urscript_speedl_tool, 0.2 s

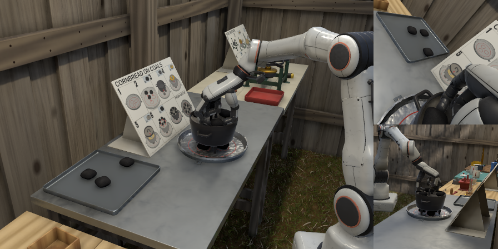R 116 524 1137, 0 100 0, -100 0 -5, 25, tips 24 35 155, 24 97 156, 9 64 89, -14 61 79, -31 60 72. Base. Camera 638, 1 42 91, 100 -2 0

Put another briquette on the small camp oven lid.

speedl(in_tool([0.000, 0.000, 0.000, 0.00, 0.00, 0.00]), a=5)
rq_move(204)
set_thumb([-0.001, -0.012, 0.003])
set_index([0.001, 0.006, 0.002])
set_middle([0.000, 0.000, 0.000])
set_ring([0.000, 0.000, 0.000])
set_little([0.000, 0.000, 0.000])
set_base([0.000, 0.000, 0.00])
